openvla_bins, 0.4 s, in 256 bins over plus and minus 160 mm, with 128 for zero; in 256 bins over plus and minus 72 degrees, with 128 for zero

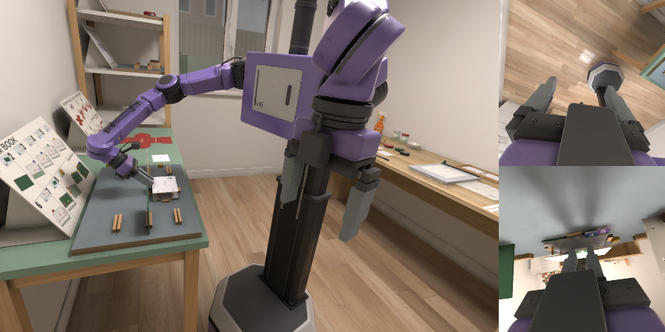R -385 59 976, 61 60 52, -34 -39 85, 21. L 94 62 356, -10 92 38, -62 -36 70, 94. Base. Camera 1294, 10 -92 -38

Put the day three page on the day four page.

127 131 129 128 127 127 0 128 128 128 128 128 128 255 128 128 128
